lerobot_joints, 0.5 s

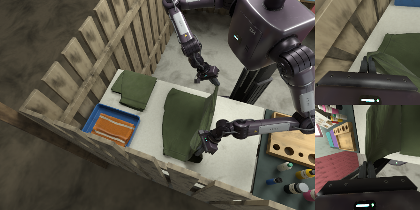R joints 79 33 -99 121 -56 16 130, 233 33 258, -48 44 -76, 56 -51 -65, 4. L joints -17 40 -5 115 -12 -54 22, 493 327 167, 65 16 -74, -22 -90 -38, 2. Torso joints 880. Base. Camera 685 505 1211, -9 -45 -89, -93 36 -9
{"right_j1.pos": 79.1, "right_j2.pos": 33.4, "right_j3.pos": -99.2, "right_j4.pos": 120.8, "right_j5.pos": -55.9, "right_j6.pos": 16.5, "right_j7.pos": 129.6, "right_grip.pos": 3, "left_j1.pos": -17.4, "left_j2.pos": 39.8, "left_j3.pos": -5.4, "left_j4.pos": 114.9, "left_j5.pos": -12.4, "left_j6.pos": -54.3, "left_j7.pos": 22.4, "left_grip.pos": 2, "t1.pos": 879.6, "forward.pos": 0.0, "left.pos": 0.0, "turn_left.pos": 0.0}

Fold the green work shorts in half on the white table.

{"right_j1.pos": 83.7, "right_j2.pos": 35.4, "right_j3.pos": -100.6, "right_j4.pos": 121.5, "right_j5.pos": -59.2, "right_j6.pos": 15.5, "right_j7.pos": 128.6, "right_grip.pos": 6, "left_j1.pos": -13.3, "left_j2.pos": 32.8, "left_j3.pos": -5.8, "left_j4.pos": 112.6, "left_j5.pos": -12.0, "left_j6.pos": -55.8, "left_j7.pos": 27.0, "left_grip.pos": 0, "t1.pos": 879.6, "forward.pos": 0.0, "left.pos": 0.0, "turn_left.pos": 0.0}
